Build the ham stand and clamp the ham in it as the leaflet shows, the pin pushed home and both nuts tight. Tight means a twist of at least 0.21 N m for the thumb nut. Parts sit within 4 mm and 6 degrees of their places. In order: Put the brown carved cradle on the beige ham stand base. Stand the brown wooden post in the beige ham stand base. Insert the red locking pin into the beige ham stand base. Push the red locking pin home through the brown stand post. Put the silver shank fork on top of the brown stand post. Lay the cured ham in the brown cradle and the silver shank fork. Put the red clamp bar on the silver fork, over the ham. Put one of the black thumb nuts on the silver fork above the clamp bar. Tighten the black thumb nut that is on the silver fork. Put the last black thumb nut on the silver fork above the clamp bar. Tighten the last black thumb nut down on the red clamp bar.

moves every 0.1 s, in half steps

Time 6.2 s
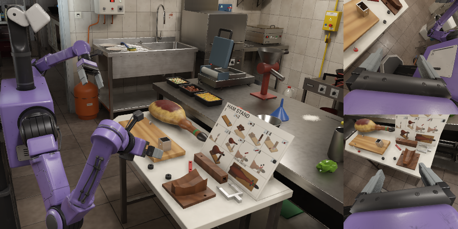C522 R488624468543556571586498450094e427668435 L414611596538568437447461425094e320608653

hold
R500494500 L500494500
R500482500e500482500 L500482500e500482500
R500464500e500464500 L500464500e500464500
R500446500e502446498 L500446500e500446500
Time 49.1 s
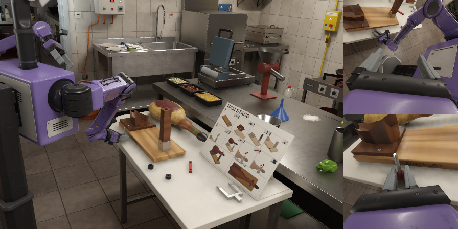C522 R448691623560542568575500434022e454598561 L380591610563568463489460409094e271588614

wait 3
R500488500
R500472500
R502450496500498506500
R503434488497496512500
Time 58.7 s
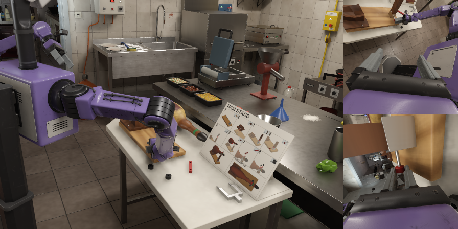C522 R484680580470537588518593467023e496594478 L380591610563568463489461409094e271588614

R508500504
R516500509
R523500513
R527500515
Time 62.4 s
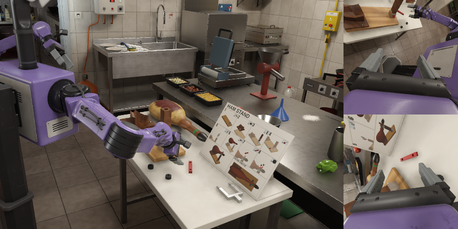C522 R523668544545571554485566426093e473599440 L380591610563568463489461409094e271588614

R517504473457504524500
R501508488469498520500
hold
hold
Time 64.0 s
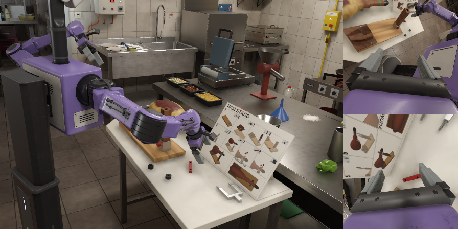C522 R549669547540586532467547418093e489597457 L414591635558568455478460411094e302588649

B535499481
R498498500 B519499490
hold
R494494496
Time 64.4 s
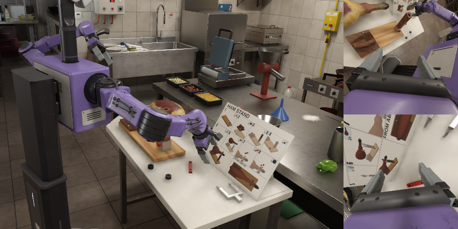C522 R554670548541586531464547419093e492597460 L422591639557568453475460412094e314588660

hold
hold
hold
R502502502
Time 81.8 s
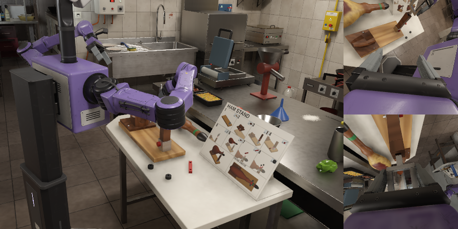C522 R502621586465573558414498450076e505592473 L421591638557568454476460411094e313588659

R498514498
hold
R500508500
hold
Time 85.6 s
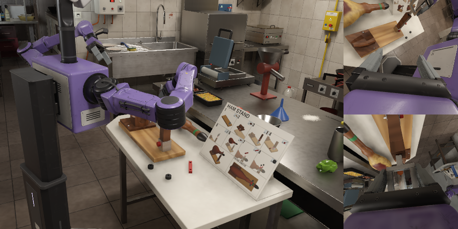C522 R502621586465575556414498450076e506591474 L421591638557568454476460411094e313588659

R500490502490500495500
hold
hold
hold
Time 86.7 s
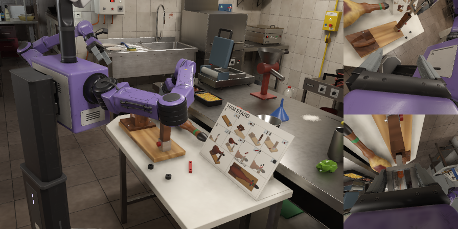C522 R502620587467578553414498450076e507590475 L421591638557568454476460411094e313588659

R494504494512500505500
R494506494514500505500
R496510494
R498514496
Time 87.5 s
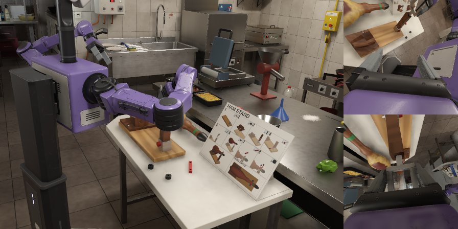C522 R501622586464572559414499449076e504592472 L420591638557568454475461411094e313588659

hold
hold
hold
R500504502
R500498502
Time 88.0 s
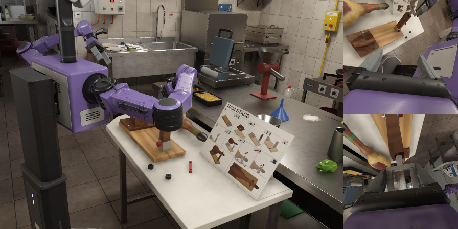C522 R501622585464572559414499449076e504593471 L420591638557568454475461411094e313588659

R502492502494500498500
R502484504492500496500
R502482506488502495500
R502484506488502495500
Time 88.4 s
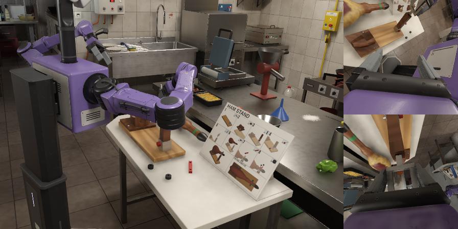C522 R502620586465575556414498449076e505591473 L421591638557568454476460411094e313588659

R502492504490502495500
hold
hold
hold
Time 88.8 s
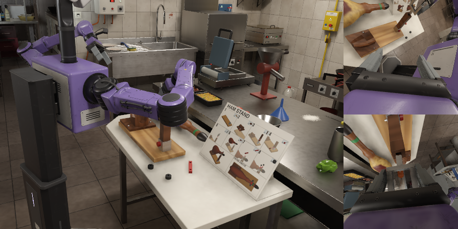C522 R502620587467578553413498450076e507590475 L421591638557568454476460411094e313588659

hold
hold
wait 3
R500498498504500502500
R498500496508498504500
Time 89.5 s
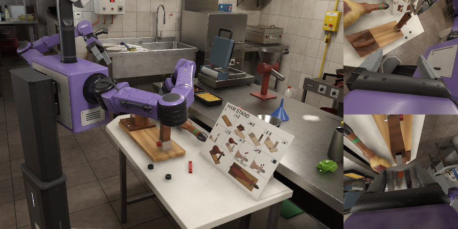C522 R502620587467578554413498450076e507590475 L421591638557568454476460411094e313588659

R498504496512498505500
R498508496514498505500
R498510496
R498514496
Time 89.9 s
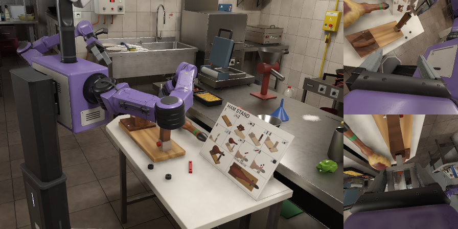C522 R502621586465574558414499449076e505592473 L421591638557568454476460411094e313588659

R500512498502500502500
R500510500
R500508500
hold
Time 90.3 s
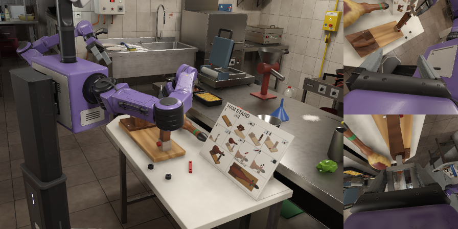C522 R502622586464573559414499449076e504592472 L420591638557568454475461411094e313588659

hold
R500504500
R500498502
R500490502494500500500
R500484504492500498500
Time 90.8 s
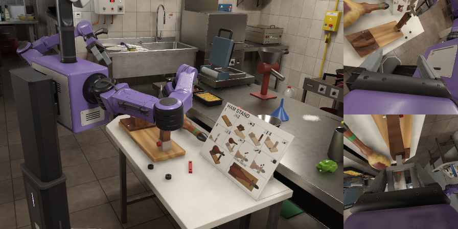C522 R502622586464573558414498449076e505592472 L421591638557568454476460411094e313588659

R500482504488502495500
R500486504488502493500
R500492502490502495500
hold
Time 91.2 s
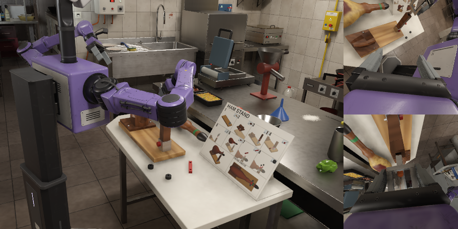C522 R502620586466577554413498450076e507590475 L421591638557568454476460411094e313588659

hold
hold
hold
hold
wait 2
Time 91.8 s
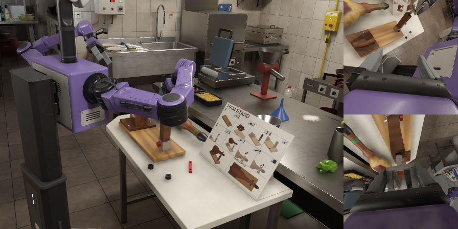C522 R502620587467578553413497450076e507590475 L421591638557568454476460411094e313588659

hold
R500498498504500502500
R498500498508498502500
R498502496512498505500
R498506496514498505500
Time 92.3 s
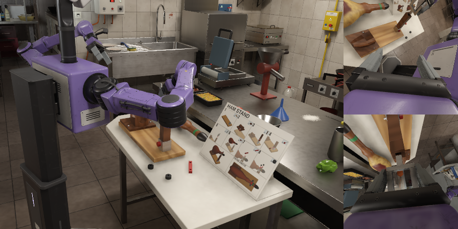C522 R502620586466575556414498449076e506591474 L421591638557568454476460411094e313588659

R500510496
R500514498
R500514498504500502500
R498512500
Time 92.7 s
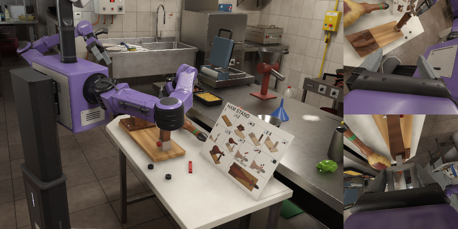C522 R502622586464573559414499449076e505592472 L421591638557568454476460411094e313588659

hold
hold
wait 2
R500502500
R500498500
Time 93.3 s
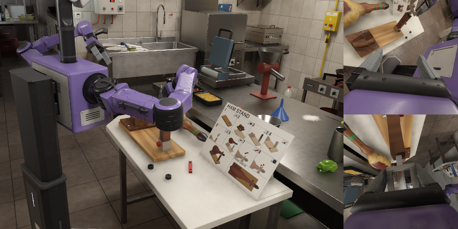C522 R502622586464572560414500449076e504593472 L420591638557568454475461411094e313588659

R500490502494500500500
R500484502490500497500
R500482504488502495500
R500486504486502493500
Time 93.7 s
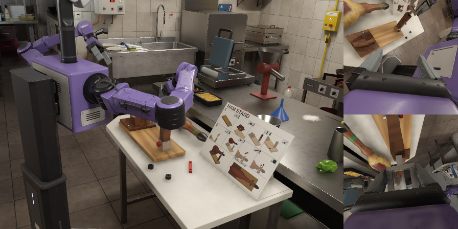C522 R502620586465575556414498449076e506591474 L421591638557568454476460411094e313588659

hold
hold
hold
hold
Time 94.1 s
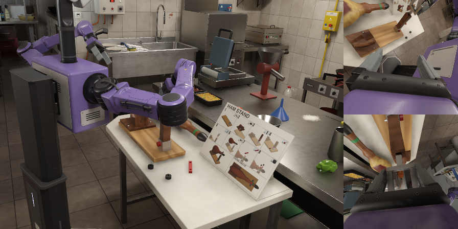C522 R502620587467578553413498450076e507590475 L421591638557568454476460411094e313588659

hold
hold
hold
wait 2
R498502498506500502500
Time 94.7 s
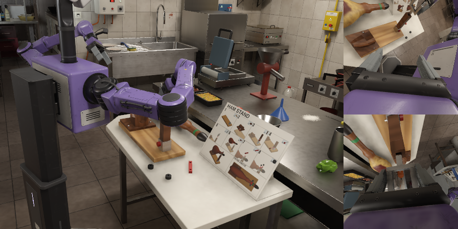C522 R502619587467578553413498450076e507590475 L421591638557568454476460411094e313588659

R498504498510502505500
R498508498516502507500
R498506498516502507500
R498504498512502505500
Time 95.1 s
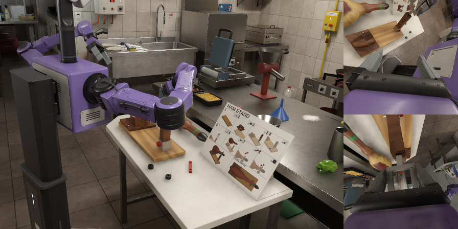C522 R502621586465573559413499451076e505592473 L421591638557568454476460411094e313588659

hold
hold
R500500500502500500500
hold
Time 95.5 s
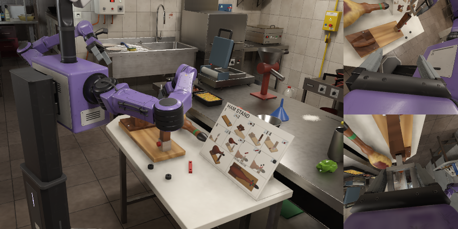C522 R502621586465572560413499451076e504593471 L421591638557568454476460411094e313588659

hold
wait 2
R498500500
hold
R498504500
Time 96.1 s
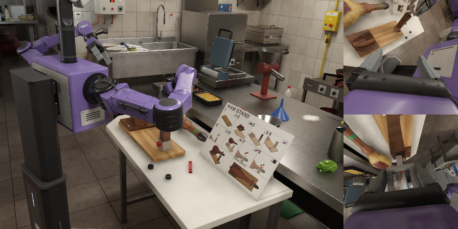C522 R502621586465571561413499451076e504593471 L421591638557568454476460411094e313588659

R498506500
R498508500
R500508500
R500506500
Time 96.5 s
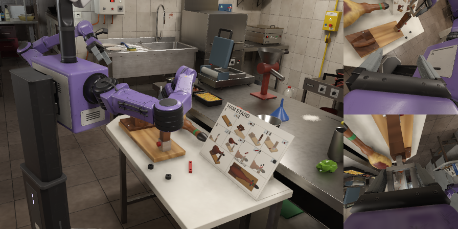C522 R502623586465571561413499451076e504593471 L421591638557568454476460411094e313588659

hold
hold
hold
R500508498
R500518498
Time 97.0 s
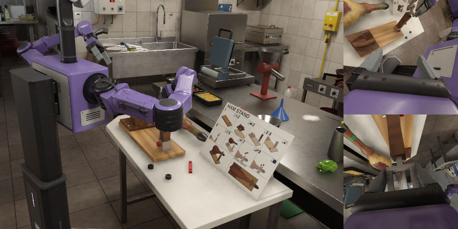C522 R502623586465571561413499451076e504593471 L421591638557568454476460411094e313588659

R500530500
R500536500
R498530500
R498522498
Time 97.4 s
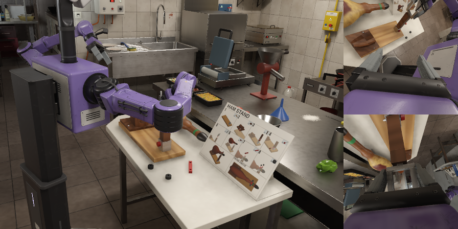C522 R502629587465571561413499451076e504594471 L421591638557568454476460411094e313588659

hold
hold
hold
hold
hold
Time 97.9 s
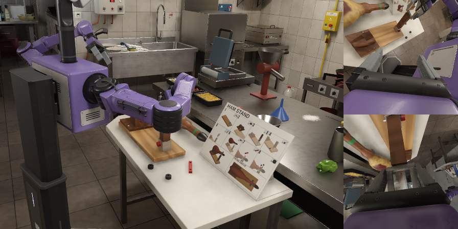C522 R502630586466571562413500451076e503594470 L421591638557568454476460411094e313588659

R500504500498500502518
hold
hold
hold
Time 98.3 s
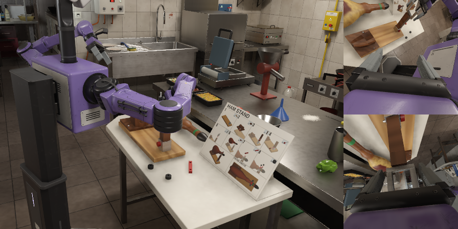C522 R502630586465571561413499451094e503594471 L421591638557568454476460411094e313588659

R502496496
R505488490
R511474481
R518460469
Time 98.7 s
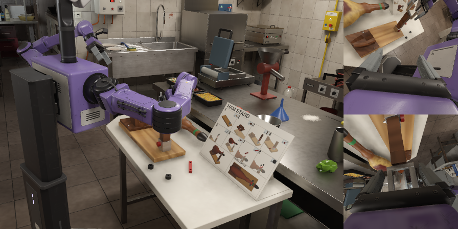C522 R503628585465571561413499451094e503594470 L421591638557568454476460411094e313588659

R530454459500506504500
R544456454499516510500
R563466451499532520488e466514464
R583480448498550532500e462516466
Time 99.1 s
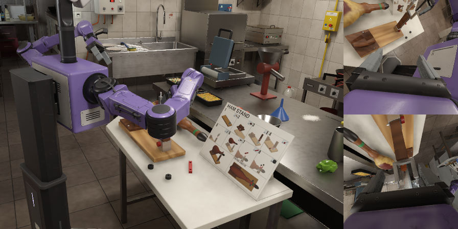C522 R510621578467569564408493460081e499596466 L421591638557568454475460411094e313588659

R597490447496562540482e460516464
R603498447496568544500e465514472
R592498455498564540500
R574500464498552534500
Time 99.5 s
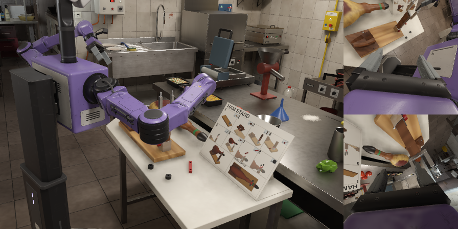C522 R524621570475564572404474490074e493599461 L421591638557568454476460411094e313588659

R549500475499536522500
R529500485
R512502495500508504497
R504500500500502502497
